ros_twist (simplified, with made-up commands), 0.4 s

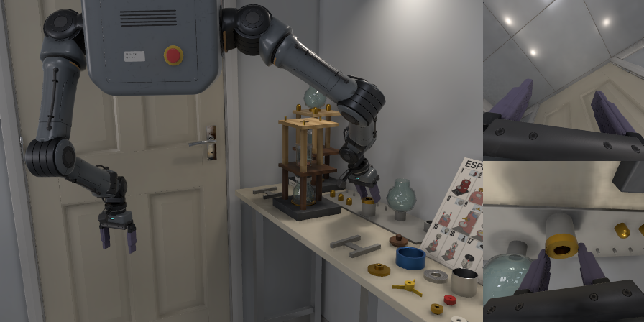R 331 -646 872, 32 -39 -86, 77 64 0, 44. L 200 214 746, 0 0 -100, 34 94 0, 94. Base. Camera -1199 -258 1357, 97 4 -22, 3 -100 -2

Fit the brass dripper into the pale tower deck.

right_twist: {linear: {x: 0.001, y: 0.000, z: 0.048}, angular: {x: 0.00, y: 0.00, z: 0.00}}
right_gripper: {position: 0.034}
left_twist: {linear: {x: 0.000, y: 0.000, z: 0.000}, angular: {x: 0.00, y: 0.00, z: 0.00}}
left_gripper: {position: 0.094}
cmd_vel: {linear: {x: 0.000, y: 0.000}, angular: {z: 0.000}}
